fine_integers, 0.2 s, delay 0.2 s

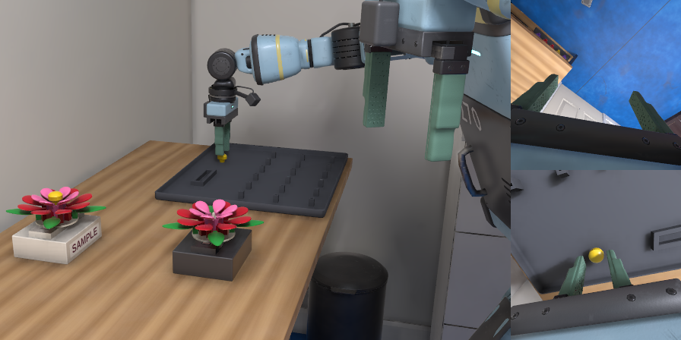R 508 -602 40, 1 0 -100, 28 96 0, 34. L 321 345 331, 1 0 -100, -25 97 0, 110. Base. Camera 475 902 470, -3 -95 -31, -100 3 2
50778,-60231,4029,4425,31047,62,3357,32094,34530,33069,-3922,31083,33,11000,0,0,0

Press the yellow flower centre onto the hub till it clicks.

50835,-60149,2826,4429,31032,61,1435,32076,34511,33081,-3924,31082,33,11000,-2,3,0
